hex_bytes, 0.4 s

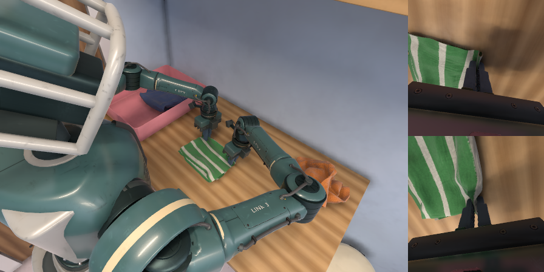R 124 696 530, -14 99 5, 77 7 64, 8. L 24 695 658, -3 100 -8, 77 7 64, 4. Base. Camera 1475, 1 72 69, 100 -2 0

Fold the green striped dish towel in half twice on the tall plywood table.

80B7F67AF800800800EDC7FB7F77C2800800800FFF800800800
